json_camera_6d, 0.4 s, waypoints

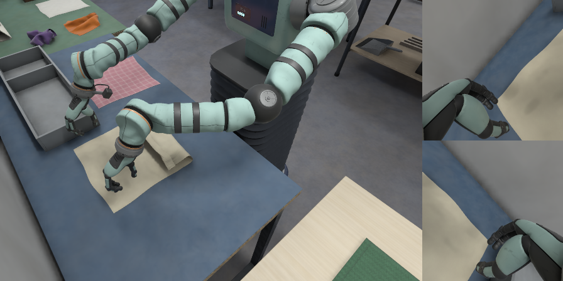R -385 -39 831, 10 59 80, -77 56 -32, 34, tips 13 16 104, 18 63 105, 3 63 105. L -227 104 707, 10 59 80, 77 -56 31, 34, tips 12 -16 105, 18 -63 105, 3 -62 106. Base. Camera 679, 0 -66 -75
{"right": {"position": [-0.385, -0.039, 0.831], "rotation": [0.636, 0.585, -0.504, -0.766, 0.560, -0.315], "gripper": 0.034, "thumb": [0.013, 0.016, 0.104], "index": [0.018, 0.063, 0.105], "middle": [0.003, 0.063, 0.105]}, "left": {"position": [-0.227, 0.104, 0.707], "rotation": [-0.632, -0.583, 0.510, 0.768, -0.559, 0.314], "gripper": 0.034, "thumb": [0.012, -0.016, 0.105], "index": [0.018, -0.063, 0.105], "middle": [0.003, -0.062, 0.106]}, "base": [0.000, 0.000, 0.000]}

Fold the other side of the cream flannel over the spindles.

{"right": {"position": [-0.419, 0.005, 0.842], "rotation": [0.636, 0.584, -0.504, -0.772, 0.478, -0.419], "gripper": 0.034, "thumb": [0.013, 0.016, 0.104], "index": [0.018, 0.063, 0.105], "middle": [0.004, 0.063, 0.105]}, "left": {"position": [-0.259, 0.149, 0.717], "rotation": [-0.632, -0.583, 0.510, 0.775, -0.477, 0.415], "gripper": 0.034, "thumb": [0.012, -0.016, 0.105], "index": [0.018, -0.063, 0.105], "middle": [0.003, -0.062, 0.106]}, "base": [0.000, 0.000, 0.000]}
